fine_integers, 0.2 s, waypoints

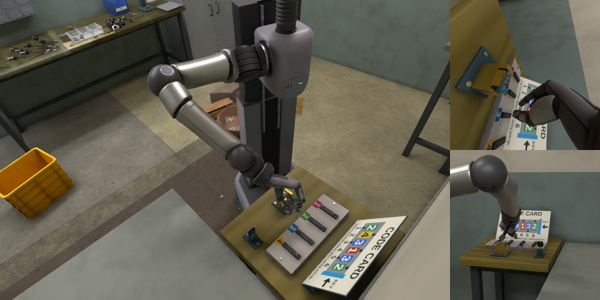R 502 -188 64, 63 0 -77, 15 98 13, 3, tips 13 28 105, 13 51 105, 5 37 62, -8 34 56. Base. Camera 847 -413 695, -70 13 -70, 29 95 -11
50201,-18827,6386,2458,24441,925,346,1284,2770,10483,1324,5061,10504,518,3691,6236,-827,3378,5583,0,0,0

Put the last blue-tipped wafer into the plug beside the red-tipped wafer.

52128,-19616,5961,-1447,23633,2408,347,1285,2816,10462,1317,5083,10506,514,3698,6251,-824,3381,5522,-7,-7,-2
